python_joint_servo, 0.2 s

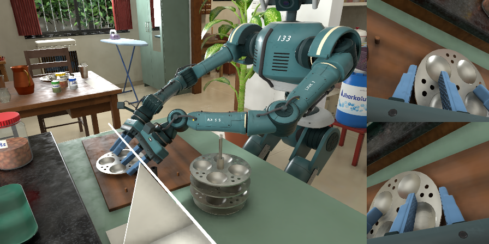R joints 63 15 -70 58 28 -41 -118, 727 -74 835, 78 18 -60, 2 -97 -26, 36. L joints 61 10 -66 57 19 -46 -112, 722 50 834, 79 -13 -59, 5 -96 27, 36. Torso joints 347. Base. Camera 911 763 1270, -44 -82 -38, -88 48 -3
right.servo_j([1.096, 0.255, -1.222, 1.015, 0.482, -0.720, -2.053])
right.gripper.move(0.036)
left.servo_j([1.056, 0.170, -1.153, 1.001, 0.329, -0.805, -1.952])
left.gripper.move(0.036)
torso.move(0.347)
base.move(0.000, 0.000, 0.000)

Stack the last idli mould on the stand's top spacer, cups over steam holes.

right.servo_j([1.113, 0.262, -1.217, 1.049, 0.510, -0.738, -2.065])
right.gripper.move(0.035)
left.servo_j([1.073, 0.174, -1.147, 1.030, 0.352, -0.825, -1.962])
left.gripper.move(0.035)
base.move(0.000, 0.000, -0.001)
